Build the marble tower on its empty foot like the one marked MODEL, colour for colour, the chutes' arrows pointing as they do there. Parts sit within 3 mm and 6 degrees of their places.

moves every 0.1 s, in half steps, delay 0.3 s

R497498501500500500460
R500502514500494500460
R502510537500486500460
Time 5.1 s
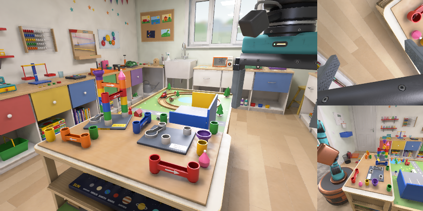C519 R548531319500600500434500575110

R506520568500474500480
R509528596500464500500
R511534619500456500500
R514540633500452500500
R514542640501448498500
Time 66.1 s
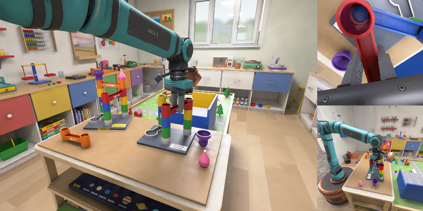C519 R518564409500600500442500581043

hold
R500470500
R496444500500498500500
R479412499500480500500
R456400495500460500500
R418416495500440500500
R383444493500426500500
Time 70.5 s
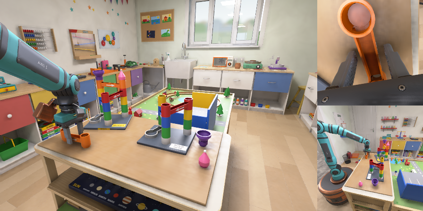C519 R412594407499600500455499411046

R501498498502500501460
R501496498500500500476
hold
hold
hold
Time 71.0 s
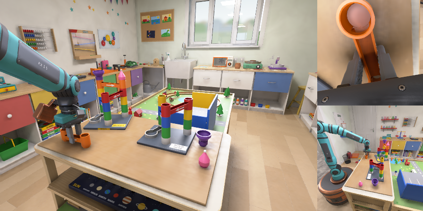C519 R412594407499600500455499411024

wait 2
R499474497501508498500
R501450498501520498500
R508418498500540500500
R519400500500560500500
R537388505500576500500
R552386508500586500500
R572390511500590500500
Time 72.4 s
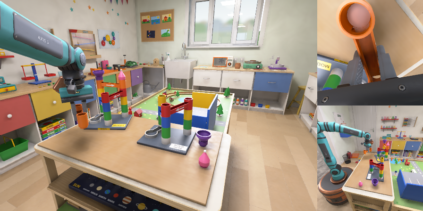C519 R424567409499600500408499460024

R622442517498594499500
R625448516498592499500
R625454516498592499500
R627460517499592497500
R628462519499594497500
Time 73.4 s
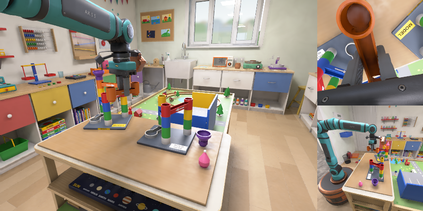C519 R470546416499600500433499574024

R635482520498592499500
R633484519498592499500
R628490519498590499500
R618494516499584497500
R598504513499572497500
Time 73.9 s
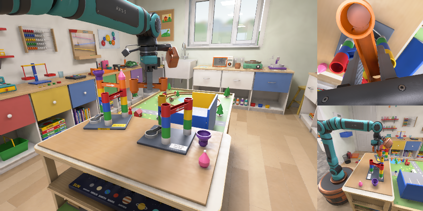C519 R495542420499600500488500599024

R574510510501556498500
R547510504500536500500
hold
R508500498500508500500
hold
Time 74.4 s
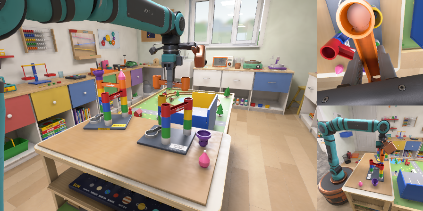C519 R515542424500600500537500593024

R501498498
hold
hold
hold
R498512499
R498528499500498500500
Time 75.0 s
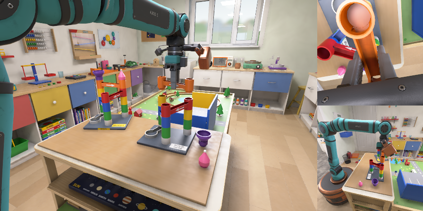C519 R517543424500600500542500591024

R498536499
R498536499
R499530497
R499526497
R499522497
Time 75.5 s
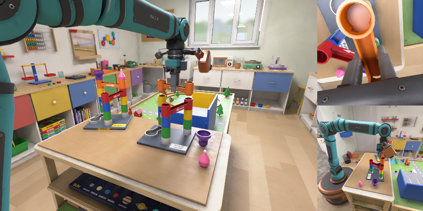C519 R517548424500600500542500591024

R499516497
R499510497
hold
hold
hold
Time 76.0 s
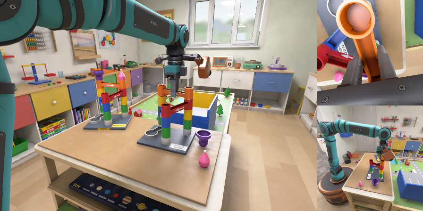C519 R517552424500600500542500591024

R498500499500500500522
hold
hold
hold
hold
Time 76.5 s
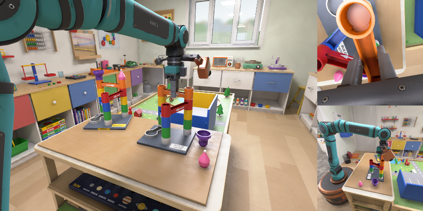C519 R517553424501600500542500591045

hold
R499472497
R499444494
R495414482502504501500
R487402461500510500500
R482426424500516500500
R481464390500520500510
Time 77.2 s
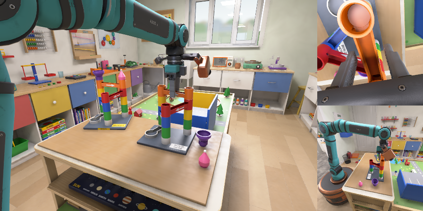C519 R516549424500600500542500591046

R486510367500522500500
R497544360500522500500
R511568364500522500500
R525582369500522500500
R539590377500522500500
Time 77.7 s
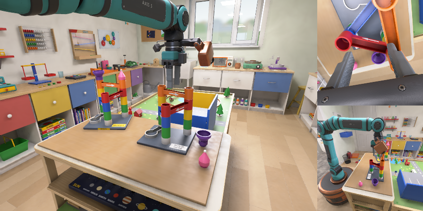C519 R514540408500600500551500586056

R549592384500522500500
R559596393498522499500
R567598400498522499500
R574596412498522499500
R573592423498520499500
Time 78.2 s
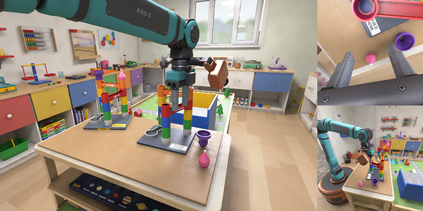C519 R520556384500600501563500577056

R563580443498518499500
R549566460498514499500
R530544476
hold
hold
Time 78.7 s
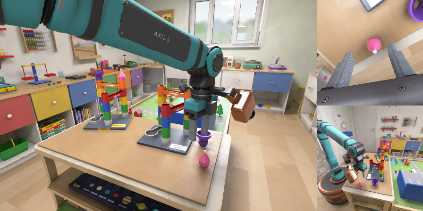C519 R533574369499600500573500568056

hold
hold
hold
hold
hold
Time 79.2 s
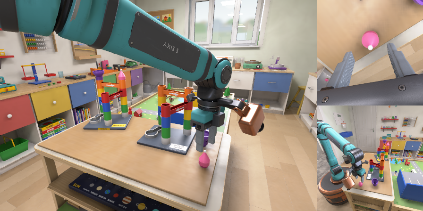C519 R536578367500600500575500566056

hold
R497498501
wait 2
R500524500
R500548500
R500572500502502501500
R498578499
R498566499
R497550498
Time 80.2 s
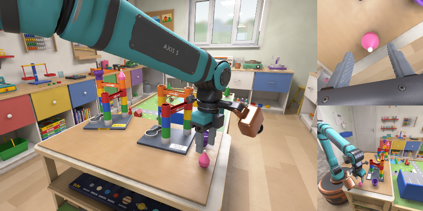C519 R536583367500600499575500566056

R498528499
R498514499
hold
R498500499500500500460
R498498499500500500460
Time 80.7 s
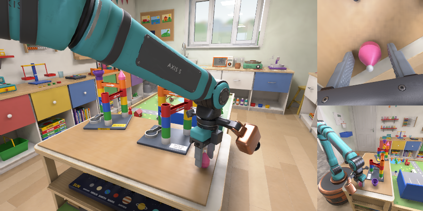C519 R536594367499600500576500566056

R498498499500500500460
R498498499500500500465
hold
hold
hold
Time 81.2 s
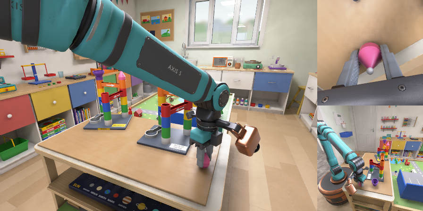C519 R536594367499600500576500566034

hold
R499472502
R498446506
R497414519501502498500
R494394534501506498500
R492382552500508500500
R491376566500508500500
R489374576500508500500
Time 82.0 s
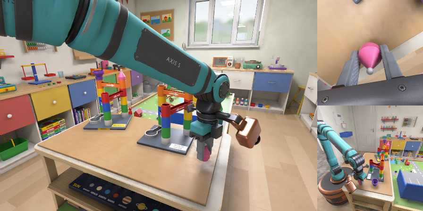C519 R536584370500600500576500565034

R488374581500508500500
R488376585500508500500
R488378590500508500500
R487382594502510501500
R488384597502510501500
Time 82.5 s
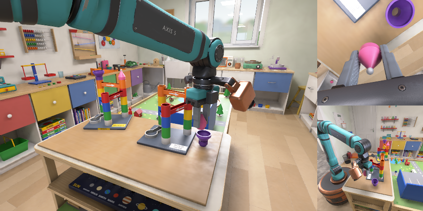C519 R534561384500600500580500560034

R487386598502510501500
R487390601500508500500
R486402603500508500500
R485420600500508500500
R487458582
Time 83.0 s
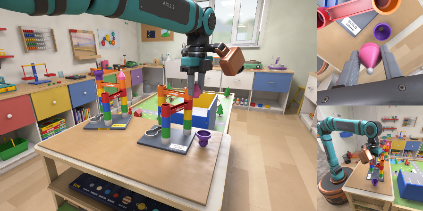C519 R532539402500600500583500555034

R492492561502504501500
R494510534
R497510515502502501500
hold
hold
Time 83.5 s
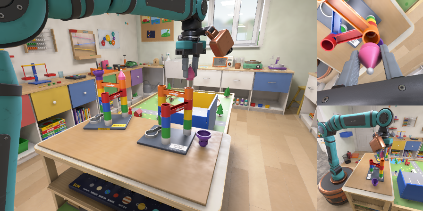C519 R530531417500600500585500552034

hold
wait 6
R500512496
R500528496
R500536496
R499536497
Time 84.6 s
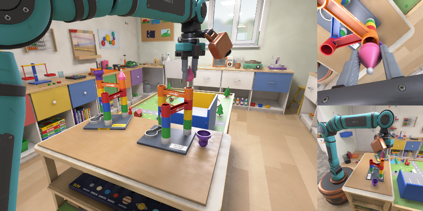C519 R530532418500600500586500552034

R499530497
R499526497
R499520497
R499516497
hold
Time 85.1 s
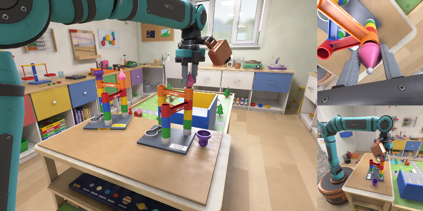C519 R530539418500600500586500552034

hold
hold
R498500499500500500522
hold
hold
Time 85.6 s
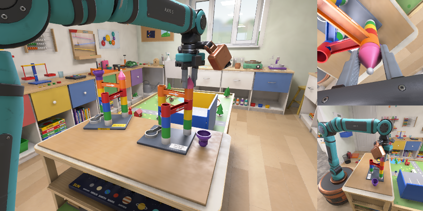C519 R530541418500600500586500552034

R499498497
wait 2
R499472497500502500500
R503450492500504500500
R517436470500516500500
R533446445500526500500
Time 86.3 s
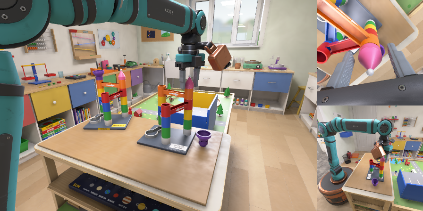C519 R530542418500600500586500552056

R551486421500536500500
R559532409500542500522
R554578416500546500500
R546610429500546500500
R531628448498546499500
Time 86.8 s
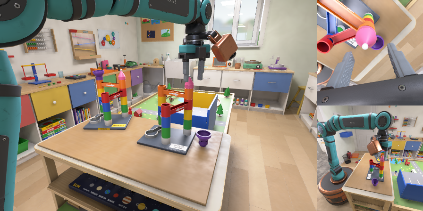C519 R535534410500600500592500540056

R518638464498544499500
R509638479498536499500
R504632491500526500500
R500612496
R499588497
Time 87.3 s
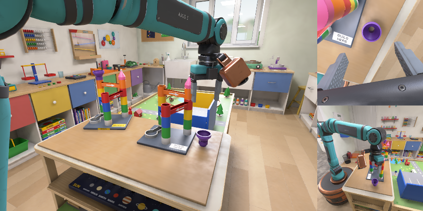C519 R543556399500600500599500511078

R499556497
hold
hold
hold
hold
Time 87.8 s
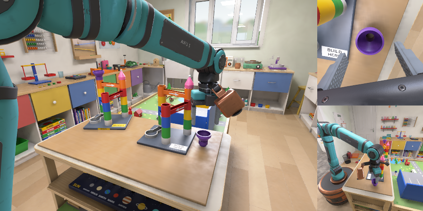C519 R543575398499600500600501502078

hold
R497518501
R497538501
R497556501
R498560499
R498552499
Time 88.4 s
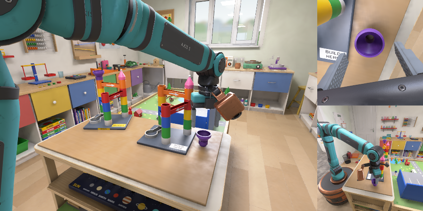C519 R543577398500600500600500502078

R497542498
R498524499
hold
hold
R498500499498500499460
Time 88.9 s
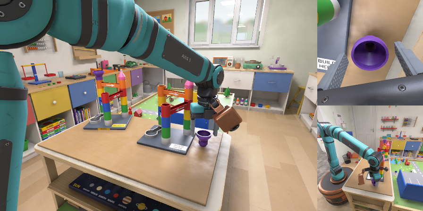C519 R543587398500600500600500502078

R498498499498500499460
R498498499500500500460
R498498499500500500460
R499498497500500500490
R499498497500500500490
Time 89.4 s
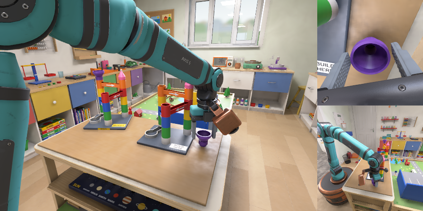C519 R543588398500600499600500502057

R500498500500500500490
hold
hold
R498498499
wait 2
R499472497
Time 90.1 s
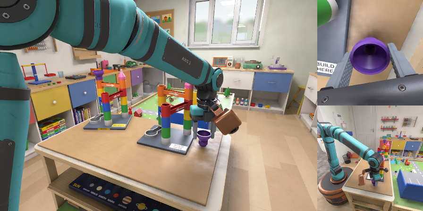C519 R543588398500600500600500502057

R499444497
R498408499
R498382499
R498362499
R497352498
R488350497
R472350496
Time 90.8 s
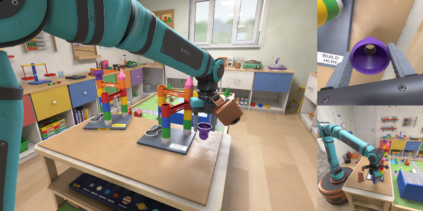C519 R543576398500600499600500502057

R446360499
R420372503
R399388513
R386400526
R382414543
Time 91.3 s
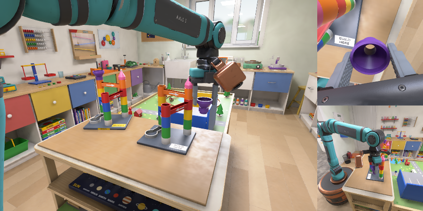C519 R539548398500600499600500502057

R382426562
R390438582
R400448600
R419462612
R435474615
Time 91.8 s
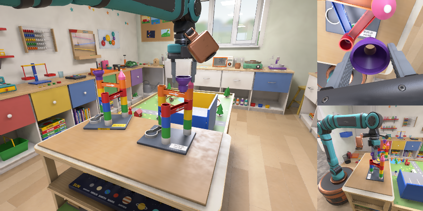C519 R515529407500600499600500502057

R457492601
R474506581
R487510549
R494506525
hold
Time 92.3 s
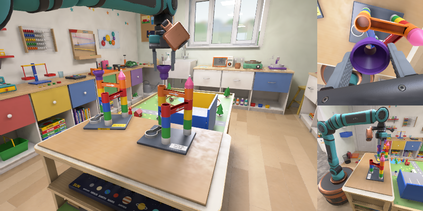C519 R504525425500600499600500502057

hold
hold
R501514498
R501528498
R502536497
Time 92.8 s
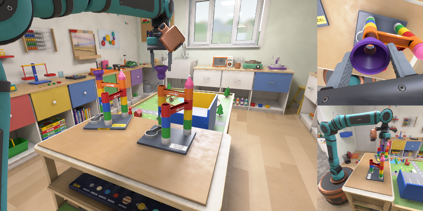C519 R503526430500600499600500502057

R500536496
R500530496
R499526497
R499520497
R499516497
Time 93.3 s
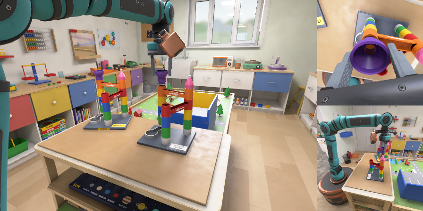C519 R503533430500600499600500502057

hold
hold
hold
R499500497500500500521
hold
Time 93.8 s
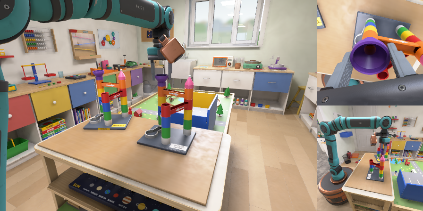C519 R503536430500600499600500502057

hold
hold
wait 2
R499474497
R499450494
R486424484
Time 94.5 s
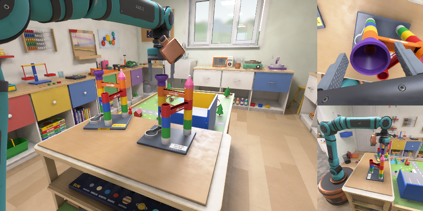C519 R503536430500600499600500502078

R469412471
R446414451
R425422432
R410436418
R404448412
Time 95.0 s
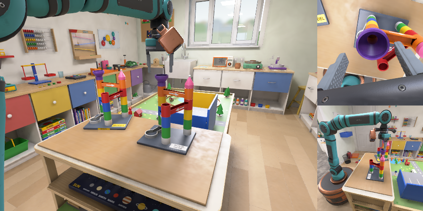C519 R499524427500600499600500502078

R404460412
R408472417
R425490432
R444508447
R467512467
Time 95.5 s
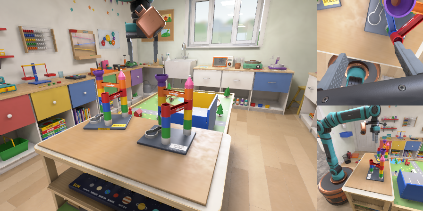C519 R482515412500600500600500502078

hold
R492502490
hold
R498498496
hold
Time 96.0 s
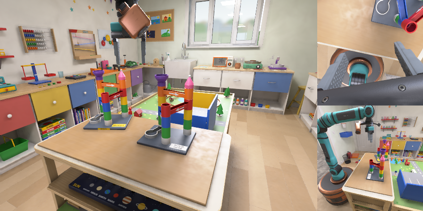C519 R475516406500600499600500502078

hold
hold
hold
hold
hold
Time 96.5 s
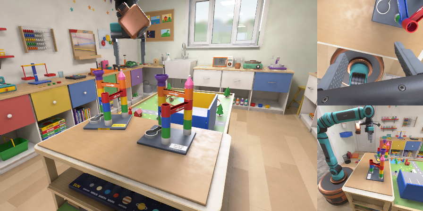C519 R475516405500600499600500502078

hold
hold
hold
hold
hold
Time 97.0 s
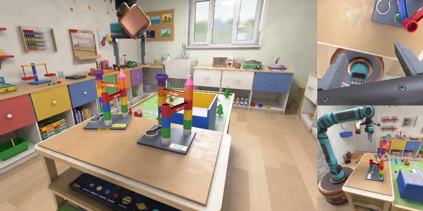C519 R475516405500600499600500502078

done
